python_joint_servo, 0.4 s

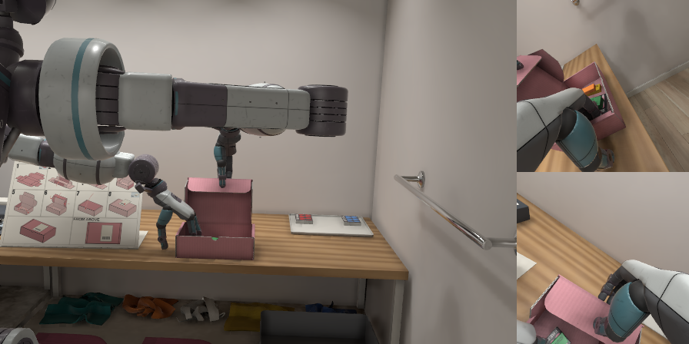R joints 107 74 -88 111 70 -66 41, 675 -406 1005, -17 0 -99, 99 0 -17, 32, tips 20 32 153, 30 84 154, 6 84 154. L joints 95 10 -97 94 69 -49 4, 560 -276 826, -1 7 -100, -12 99 8, 48, tips 21 -24 153, 30 -92 155, 6 -92 154. Torso joints 476. Base. Camera -952 -530 1329, 98 1 -17, 1 -100 3
right.servo_j([1.874, 1.294, -1.533, 1.931, 1.221, -1.148, 0.709])
right.gripper.move(0.032)
right.move_thumb(0.020, 0.032, 0.153)
right.move_index(0.030, 0.084, 0.154)
right.move_middle(0.006, 0.084, 0.154)
left.servo_j([1.666, 0.167, -1.692, 1.639, 1.210, -0.858, 0.078])
left.gripper.move(0.048)
left.move_thumb(0.021, -0.024, 0.153)
left.move_index(0.030, -0.092, 0.155)
left.move_middle(0.006, -0.092, 0.154)
torso.move(0.476)
base.move(0.000, 0.000, 0.000)

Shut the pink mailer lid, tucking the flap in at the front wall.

right.servo_j([1.872, 1.296, -1.534, 1.929, 1.220, -1.141, 0.708])
right.move_thumb(0.022, 0.032, 0.154)
right.move_index(0.030, 0.085, 0.154)
right.move_middle(0.006, 0.085, 0.154)
left.servo_j([1.679, 0.156, -1.695, 1.637, 1.212, -0.887, 0.087])
left.gripper.move(0.054)
left.move_index(0.030, -0.104, 0.156)
